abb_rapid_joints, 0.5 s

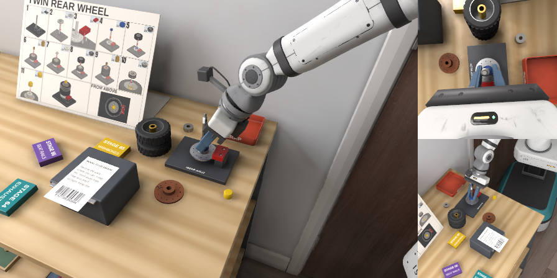R joints 21 26 108 15 18 157, 630 -205 60, 47 -10 -88, -20 -98 0, 23. Torso joints 317. Camera 553 304 492, 10 -77 -63, -99 -17 4
MoveAbsJ [21.5,26.3,108.3,15.0,17.9,157.0], vmax, fine, tool0;
g_MoveTo 22.6;
Set_torso [317.3];

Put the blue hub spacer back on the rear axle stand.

MoveAbsJ [21.5,26.2,108.3,15.0,18.0,157.1], vmax, fine, tool0;
g_MoveTo 34.6;
